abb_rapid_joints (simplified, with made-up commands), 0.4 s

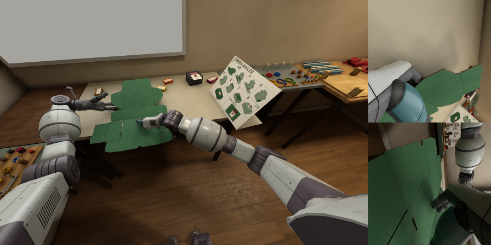R joints 55 26 -57 104 28 -41 -45, 720 99 15, 77 6 -63, -4 100 5, 119, tips 16 -14 151, 26 130 153, 6 130 155. L joints 64 23 6 44 80 -96 68, 862 327 106, 3 -98 21, -35 19 92, 119, tips 22 14 152, 30 -129 154, 5 -131 155. Torso joints 503. Base. Head -10 50. Camera 174 -13 618, 63 -11 -77, -17 -98 0
T_ROB_R: MoveAbsJ [54.6,25.7,-57.0,103.9,28.5,-40.6,-44.9], v10, fine, tool0;
T_ROB_R: g_MoveTo 119.0;
T_ROB_R: Set_thumb [16.4,-14.4,151.1];
T_ROB_R: Set_index [26.0,130.0,153.1];
T_ROB_R: Set_middle [5.8,130.1,154.7];
T_ROB_L: MoveAbsJ [64.5,23.2,5.5,44.3,79.8,-96.0,68.4], v10, fine, tool0;
T_ROB_L: g_MoveTo 119.0;
T_ROB_L: Set_thumb [21.9,13.6,151.9];
T_ROB_L: Set_index [29.7,-129.1,153.8];
T_ROB_L: Set_middle [5.5,-131.3,154.5];
Set_torso [503.0];
Set_base [0.0,0.0,0.0];
Set_head [-10.0,50.1];

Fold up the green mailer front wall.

T_ROB_R: MoveAbsJ [54.8,25.7,-57.4,103.1,29.3,-40.2,-45.3], v20, fine, tool0;
T_ROB_R: Set_thumb [29.3,-13.3,152.2];
T_ROB_R: Set_index [34.8,128.7,154.3];
T_ROB_R: Set_middle [5.9,130.2,154.7];
T_ROB_L: MoveAbsJ [58.3,24.8,6.9,60.7,81.8,-98.2,55.9], v200, fine, tool0;
T_ROB_L: Set_thumb [21.9,13.4,151.9];
T_ROB_L: Set_index [29.9,-129.6,153.6];
T_ROB_L: Set_middle [6.3,-127.7,154.5];
Set_base [0.0,-0.1,0.0];
